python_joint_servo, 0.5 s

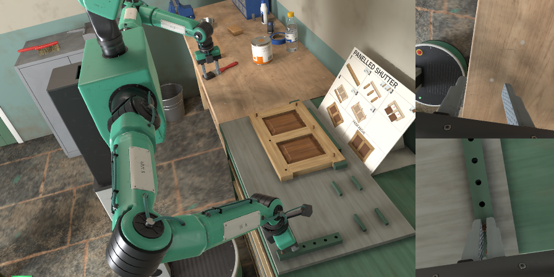R joints 31 95 -67 122 57 -42 43, 413 -495 942, 34 1 -94, 1 -100 -1, 6. L joints 86 90 -102 131 -101 78 -47, 376 421 1028, 0 0 -100, 100 1 1, 50. Torso joints 765. Base. Camera 216 -1058 1870, 4 77 -64, 96 -19 -18
right.servo_j([0.548, 1.650, -1.176, 2.126, 0.993, -0.729, 0.755])
right.gripper.move(0.006)
left.servo_j([1.494, 1.562, -1.778, 2.282, -1.766, 1.354, -0.824])
left.gripper.move(0.050)
torso.move(0.765)
base.move(0.000, 0.000, 0.000)

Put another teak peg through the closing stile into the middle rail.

right.servo_j([0.594, 1.670, -1.097, 2.220, 1.055, -0.852, 0.772])
right.gripper.move(0.000)
left.servo_j([1.494, 1.561, -1.778, 2.280, -1.765, 1.354, -0.824])
